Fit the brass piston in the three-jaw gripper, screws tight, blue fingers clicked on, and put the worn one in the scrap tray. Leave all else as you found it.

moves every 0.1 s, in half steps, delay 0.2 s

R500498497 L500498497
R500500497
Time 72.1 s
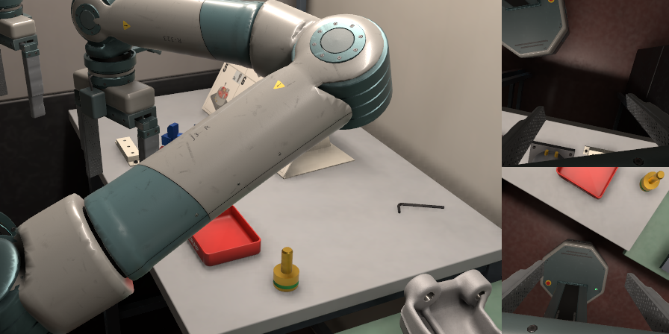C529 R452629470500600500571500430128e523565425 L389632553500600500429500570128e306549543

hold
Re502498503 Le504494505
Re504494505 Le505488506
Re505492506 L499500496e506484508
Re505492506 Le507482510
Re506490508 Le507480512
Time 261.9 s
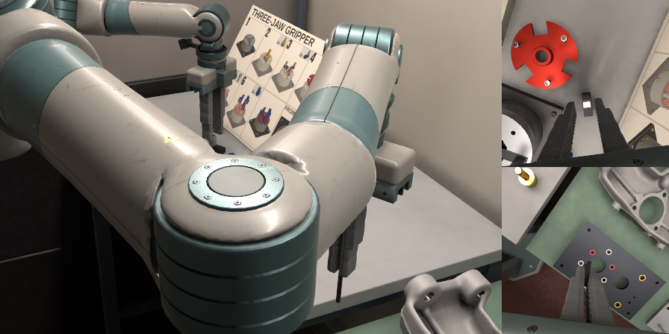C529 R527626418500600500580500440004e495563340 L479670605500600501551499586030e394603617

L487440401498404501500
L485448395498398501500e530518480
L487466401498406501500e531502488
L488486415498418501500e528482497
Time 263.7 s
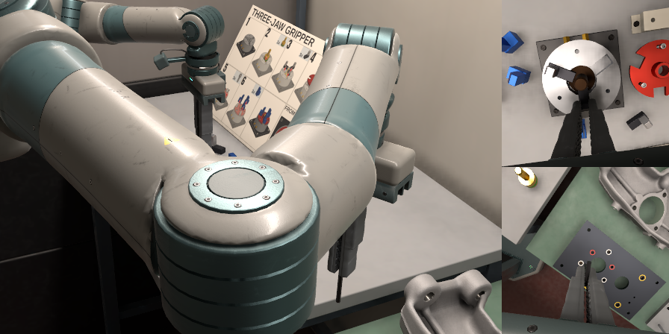C529 R527626418500600500580500440004e495563340 L476666576500600500459500591011e400607613

L503418508e520436520
L515436521e522440516
L531474536e522462506
L549522554e524492492
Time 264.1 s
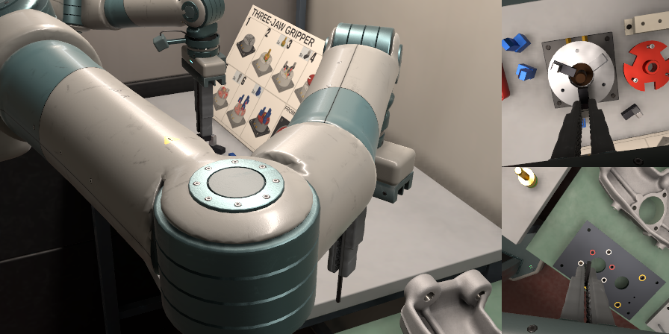C529 R527626418500600500580500440004e495563340 L476655577500600500459500591011e401601616

L560556565e525510484
L562576569e529518479
L557584565
L544586550
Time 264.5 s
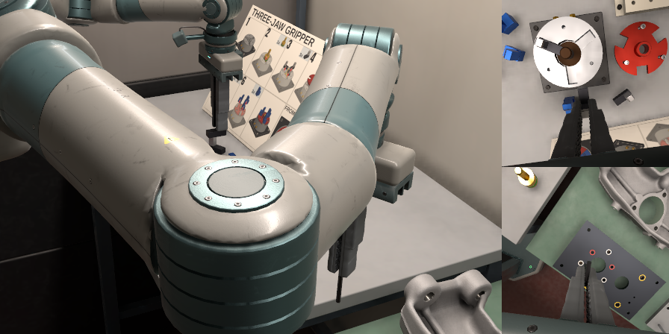C529 R527626418500600500580500440004e495563340 L487661588499600499459500591011e407598615

L528582532e520540470
L512566516e510538476
L503544508
hold
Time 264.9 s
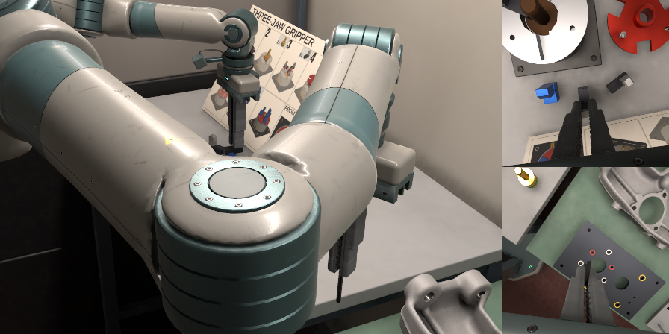C529 R527626418500600500580500440004e495563340 L494676595499600499459500591011e410604610

L497508500502500499519
L497502500500500500500
L497500500
hold
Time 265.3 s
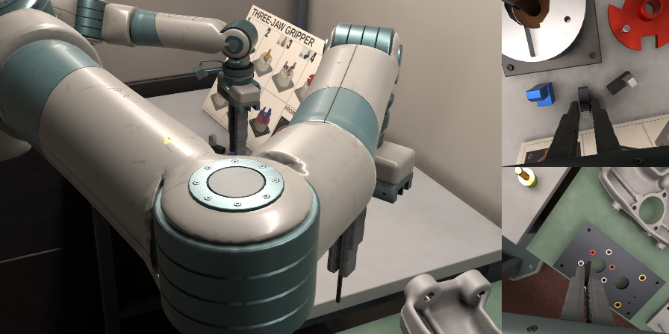C529 R527626418500600500580500440004e495563340 L494679595500600500459500591030e410606609

hold
hold
L496482501
L493464497500498500500
L486440488500488500500
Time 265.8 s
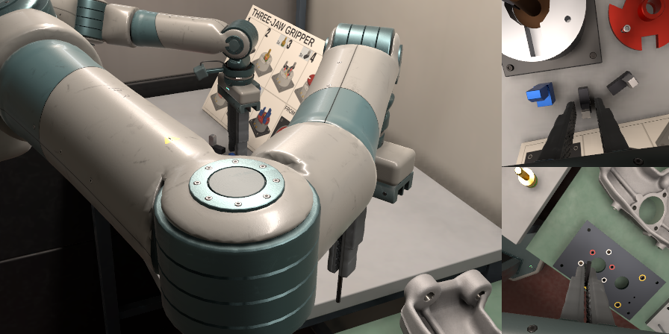C529 R527626418500600500580500440004e495563340 L494679595500600500459500591030e410606609

L473428470500474500500
L455428449500454500500
L438436429500438500500
L424446416500426500500e470512510
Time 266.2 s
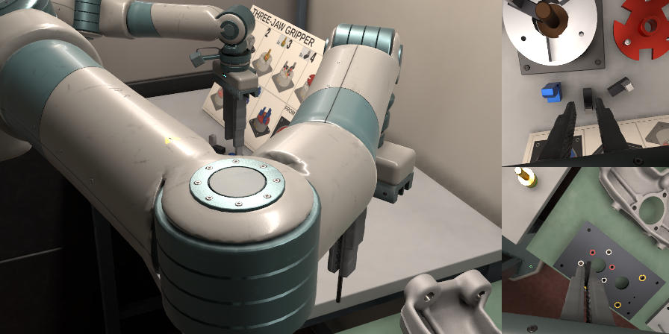C529 R527626418500600500580500440004e495563340 L490667591500600500446500584030e407603612

L420452410500420500500e475498513
L419454408498418501500e483482517
L420456410498418501500e492464520
L426476418497426502500e496468515
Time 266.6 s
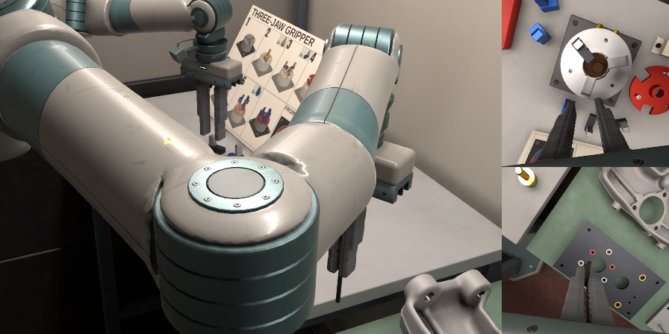C529 R527626418500600500580500440004e495563340 L477658575501600501414500551030e402603614

L438500431497438502500e496492505
L457536455497460502500
L476562473498478501500
L487562489
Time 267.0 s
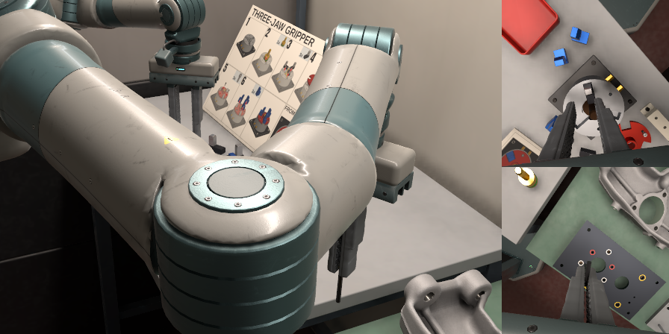C529 R527627418500600500580500440004e495563340 L466657563500600501401500514030e401601616

L494544495
L497522500
L497508500500500500470
hold
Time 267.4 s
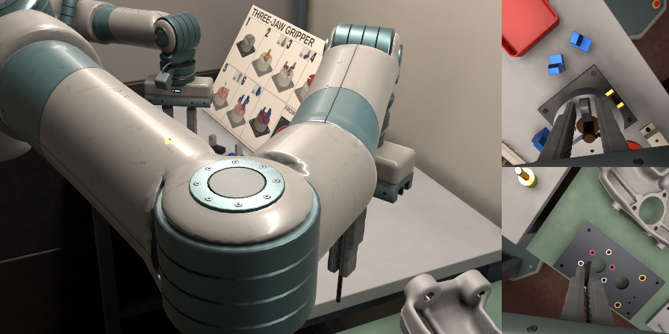C529 R527626419500600500580500440004e495563340 L465666562500600500401500510030e399606614

hold
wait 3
L497480500
L498460501
L501428502
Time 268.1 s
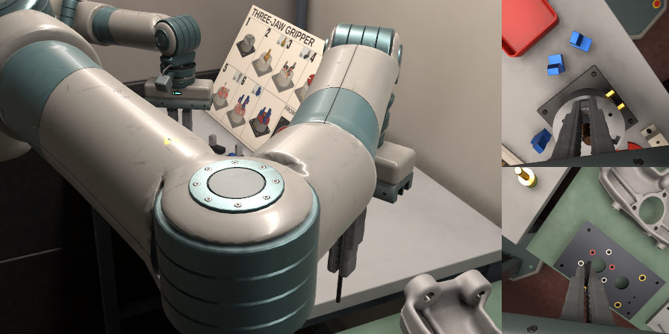C529 R527626418500600500580500440004e495563340 L465666561500600500401500510011e399606614

L507412503e526440516
L526426506e538426515
L551458510e546444501
L579502514e554478483
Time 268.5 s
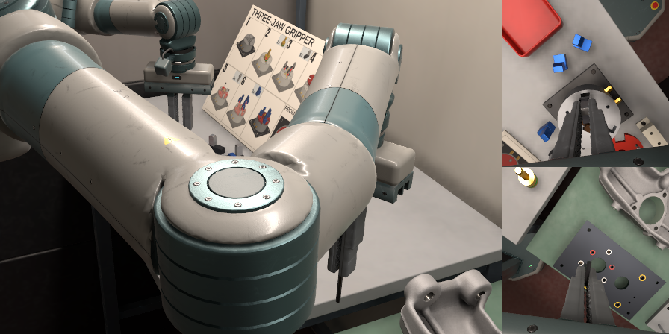C529 R527626418500600500580500440004e495563340 L466656562500600500401500510011e401601616

L601534516e561502468
L612554518
L613562519500500497500
L609566520
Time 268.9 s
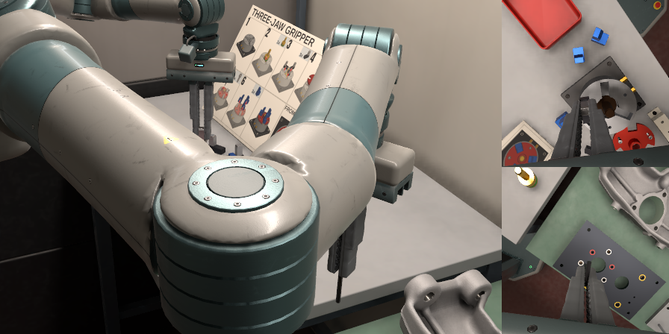C529 R527627418500600500580500440004e495563340 L481655564498600500401499510011e414595612

L599570517
L577576514
L549578509
L524566505
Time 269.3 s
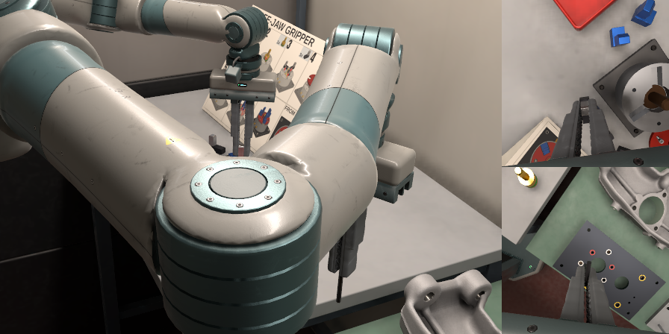C529 R527626418500600500580500440004e495563340 L500667567498600499401499510011e425599603

L508544504
L500522503
L497508500499500498519
L497502500500500500500
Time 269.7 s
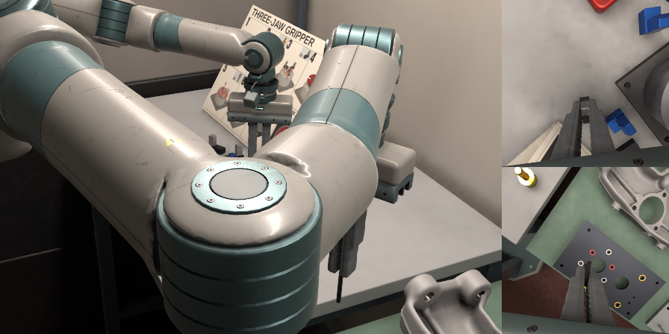C529 R527626418500600500580500440004e495563340 L505678568499600500401500510011e426604599

hold
hold
hold
hold
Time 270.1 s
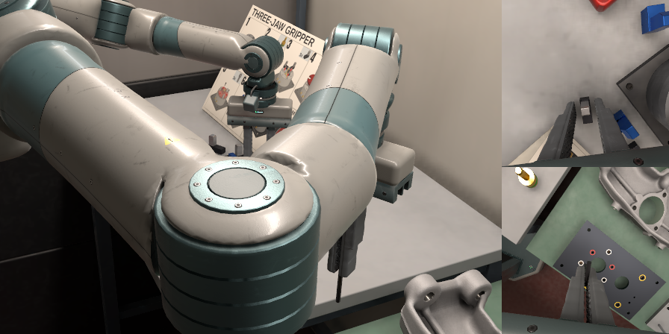C529 R527626418500600500580500440004e495563340 L505679568499600500401500510030e426604599

L496484501
L493466500500500500503
L484444502
L467432502500500500504
L439432507
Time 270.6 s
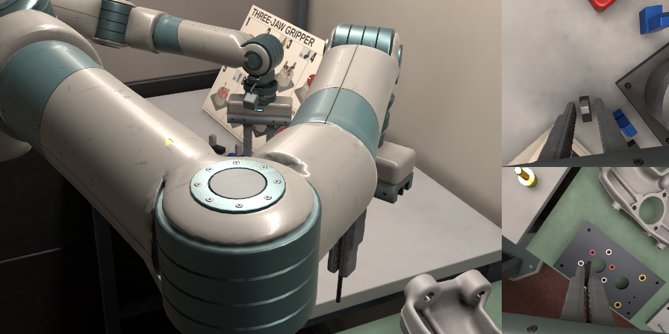C529 R527626418500600500580500440004e495563340 L505676568500600500401500510033e426602600

L415438510
L398446512500500500500
L389450511500500500504
L387452511
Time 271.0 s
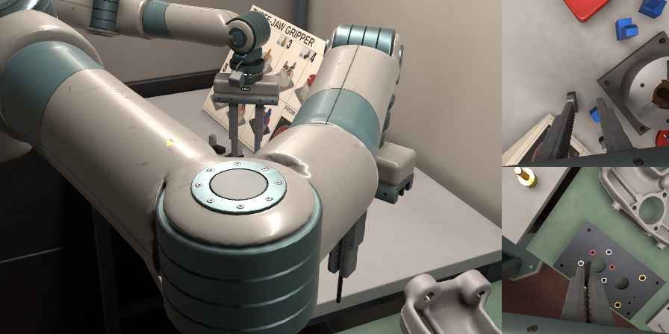C529 R527627418500600500580500440004e495563340 L494664569500600500401500510035e416599609

L388458510
L401478510
L420504509
L446536504
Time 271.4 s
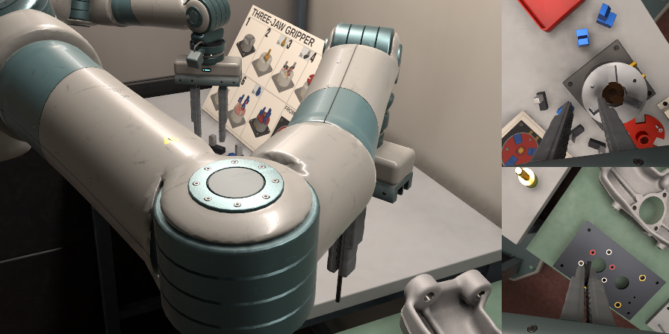C529 R527626418500600500580500440004e495563340 L475656571501600501401501510039e401597617

L470556502
L486554501
L494540502
hold
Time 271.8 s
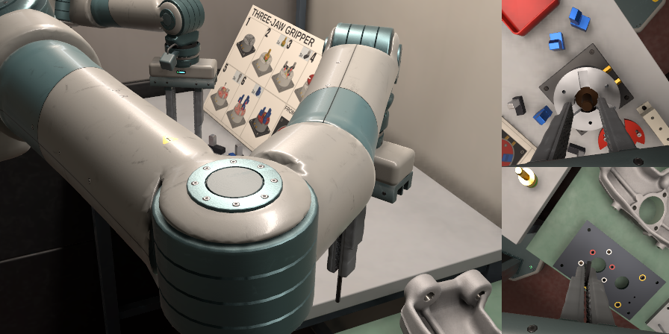C529 R527626418500600500580500440004e495563340 L467661572500600500401500510039e396600618

L497508500
hold
hold
L497498500499500498460
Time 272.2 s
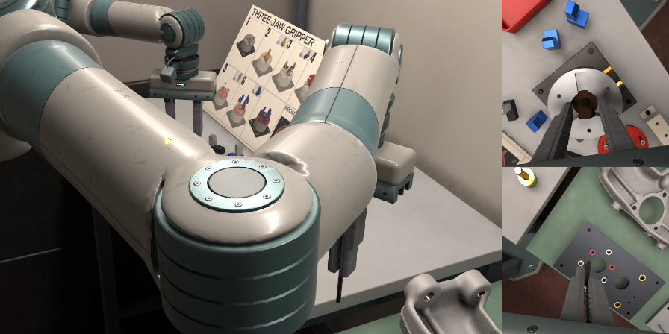C529 R527626418500600500580500440004e495563340 L466666572500600500401500510039e394602618

hold
L498498501500500500500
hold
hold
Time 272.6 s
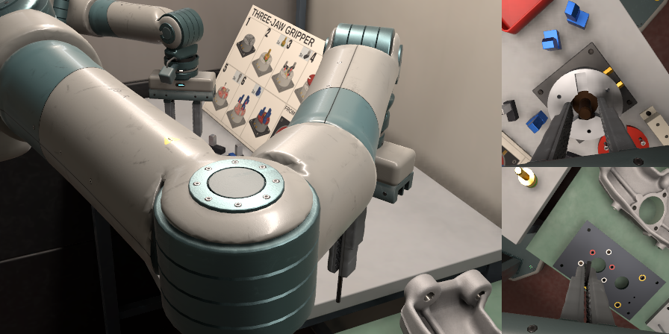C529 R527626418500600500580500440004e495563340 L466666572500600500401500510039e394603618

L497498500
hold
hold
hold
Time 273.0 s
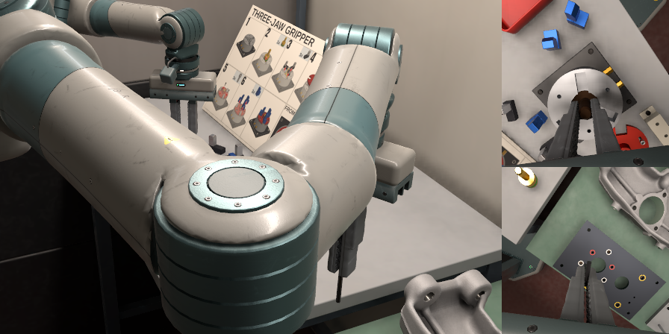C529 R527626418500600500580500440004e495563340 L466666572500600500401500510018e395602618

hold
L497484500
L497466500
L498432501e511464512
L499410498e515452514
L502400489e527448510
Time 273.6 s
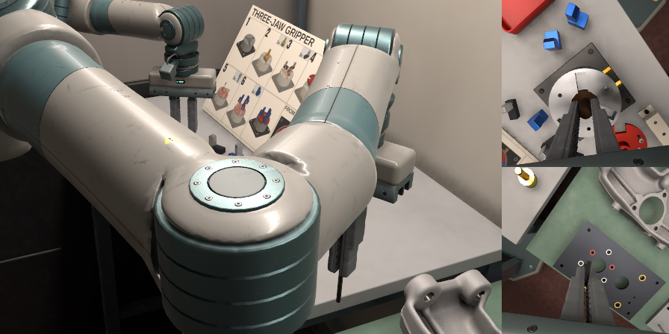C529 R527627419500600500580500440004e495563340 L466663572500600500401500510018e395602618

L506414471e538456502
L516448447e556462492
L524480424e571474478
L529508404e581500461
